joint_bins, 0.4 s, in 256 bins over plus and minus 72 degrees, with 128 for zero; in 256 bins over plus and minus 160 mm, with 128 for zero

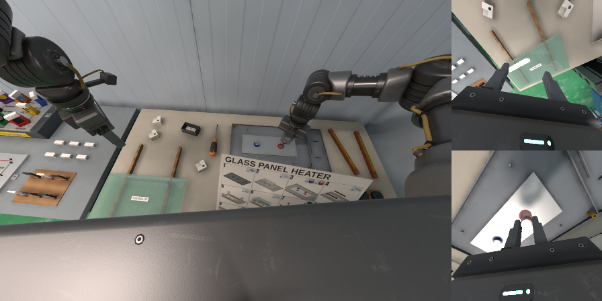R joints 88 41 -113 101 -67 -6 8, 492 -314 914, 0 0 -100, -63 -77 0, 23. L joints 132 46 -120 136 -72 20 -57, 391 302 1152, 0 0 -100, -79 -62 0, 70. Torso joints 830. Base. Camera 116 -5 1509, 49 -3 -87, -6 -100 0

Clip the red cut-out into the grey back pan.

127 129 127 128 130 126 127 1 128 128 128 128 128 128 128 162 128 128 128 128
